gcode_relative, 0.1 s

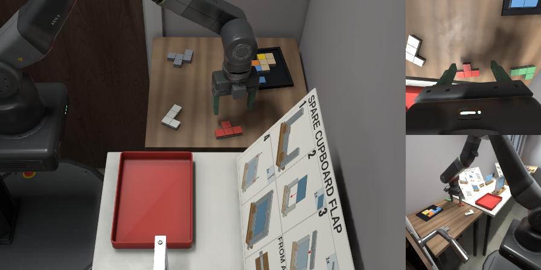R 631 -1 55, 0 0 -100, 98 18 0, 81. Base. Camera 503 -879 1033, 4 63 -78, 100 -3 2

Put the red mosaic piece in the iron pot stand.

G91 G1 X-2.9 Y-11.9 Z-3.1 A0.3 B-0.2 C0.2 S81.4
